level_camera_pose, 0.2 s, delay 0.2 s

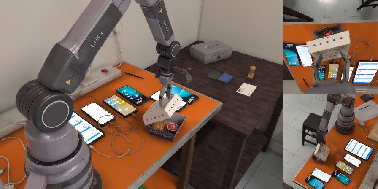R 86 540 777, 0 100 0, -47 0 -88, 54. Camera 684, 0 56 83, 100 0 0
R521635444500600500453500412054

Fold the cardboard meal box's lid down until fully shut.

R530645439501600500453500412054
